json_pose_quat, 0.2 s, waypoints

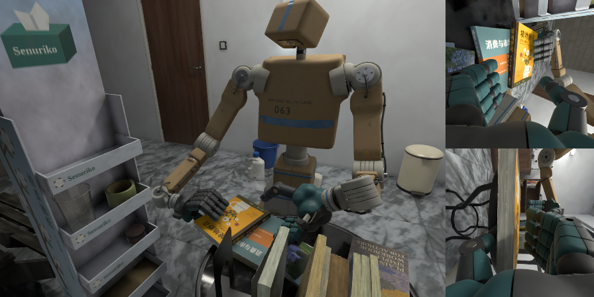R 487 -190 684, -2 100 -7, 1 7 100, 42, tips 0 -45 181, 43 23 181, 14 23 181, -14 23 181, -43 23 181. L 501 33 770, -17 -79 -58, -12 -57 81, 90, tips 0 59 181, 43 -56 184, 14 -56 184, -14 -56 184, -43 -56 184. Camera 1129 180 1278, -81 -42 -40, -44 90 -6
{"right": {"position": [0.487, -0.190, 0.684], "rotation": [0.011, 0.004, -0.730, -0.683], "gripper": 0.042, "thumb": [0.000, -0.045, 0.181], "index": [0.043, 0.023, 0.181], "middle": [0.014, 0.023, 0.181], "ring": [-0.014, 0.023, 0.181], "little": [-0.043, 0.023, 0.181]}, "left": {"position": [0.501, 0.033, 0.770], "rotation": [0.453, 0.885, -0.092, -0.049], "gripper": 0.090, "thumb": [0.000, 0.059, 0.181], "index": [0.043, -0.056, 0.184], "middle": [0.014, -0.056, 0.184], "ring": [-0.014, -0.056, 0.184], "little": [-0.043, -0.056, 0.184]}}

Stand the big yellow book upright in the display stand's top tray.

{"right": {"position": [0.487, -0.190, 0.685], "rotation": [0.015, 0.007, -0.727, -0.687], "gripper": 0.007, "thumb": [0.000, -0.033, 0.181], "index": [0.043, 0.000, 0.171], "middle": [0.014, 0.000, 0.171], "ring": [-0.014, 0.000, 0.171], "little": [-0.043, 0.000, 0.171]}, "left": {"position": [0.501, 0.033, 0.769], "thumb": [0.000, 0.060, 0.181], "index": [0.043, -0.057, 0.183]}}
